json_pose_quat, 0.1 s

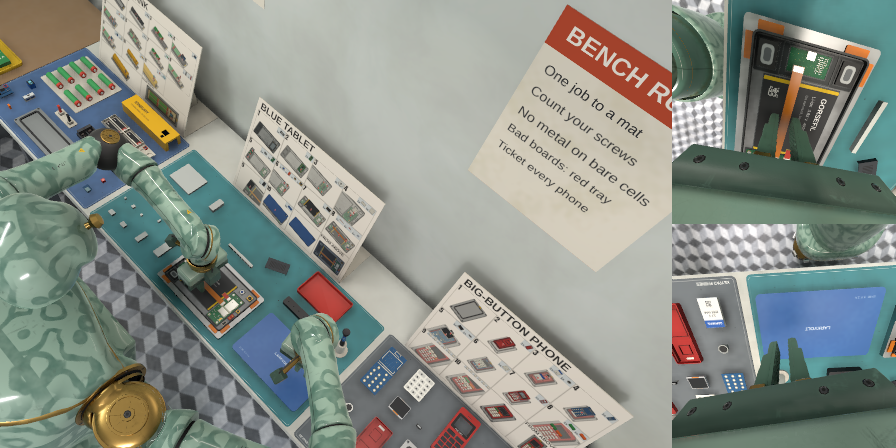R 404 -324 86, 0 0 -100, -16 99 0, 13. L 396 5 27, 0 0 -100, 100 0 0, 17. Base. Camera 57 -499 1282, 48 27 -84, 68 -72 15
{"right": {"position": [0.404, -0.324, 0.086], "rotation": [0.002, 0.083, -0.997, 0.000], "gripper": 0.013}, "left": {"position": [0.396, 0.005, 0.027], "rotation": [0.000, -0.709, -0.706, 0.000], "gripper": 0.017}, "base": [0.000, 0.000, 0.000]}

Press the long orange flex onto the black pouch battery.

{"left": {"position": [0.396, 0.004, 0.030]}}
